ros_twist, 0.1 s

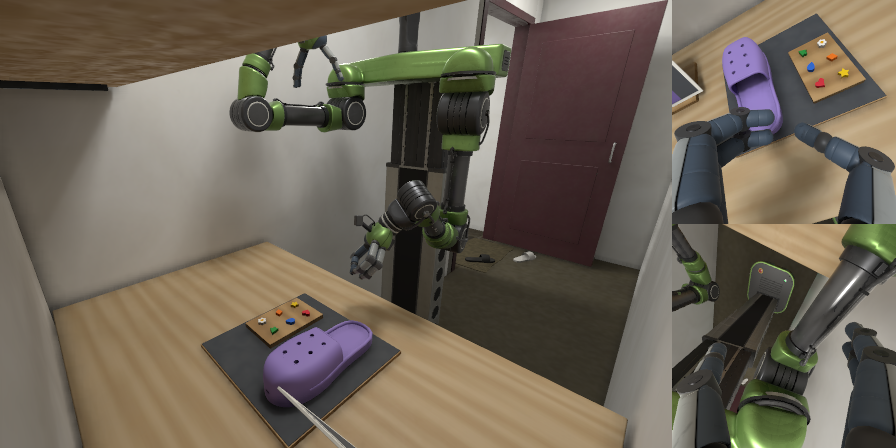R 256 -184 1458, -15 3 -99, 40 -91 -9, 126, tips 0 -75 146, 12 74 147, -12 74 147. L 498 161 984, 72 -11 -68, -43 -84 -33, 20, tips 0 19 129, 12 -18 131, -12 -18 131. Base. Camera 1041 591 1364, -70 -63 -34, -67 75 -1

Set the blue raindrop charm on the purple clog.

right_twist: {linear: {x: 0.000, y: 0.000, z: 0.000}, angular: {x: 0.00, y: 0.00, z: 0.00}}
right_gripper: {position: 0.126}
right_thumb: {thumb_x: 0.000, thumb_y: 0.000, thumb_z: 0.000}
right_index: {index_x: 0.000, index_y: 0.000, index_z: 0.000}
right_middle: {middle_x: 0.000, middle_y: 0.000, middle_z: 0.000}
left_twist: {linear: {x: 0.068, y: -0.061, z: -0.052}, angular: {x: -0.09, y: 0.48, z: 0.26}}
left_gripper: {position: 0.020}
left_thumb: {thumb_x: 0.000, thumb_y: 0.000, thumb_z: 0.000}
left_index: {index_x: 0.000, index_y: 0.000, index_z: 0.000}
left_middle: {middle_x: 0.000, middle_y: 0.000, middle_z: 0.000}
cmd_vel: {linear: {x: 0.000, y: 0.000}, angular: {z: 0.00}}
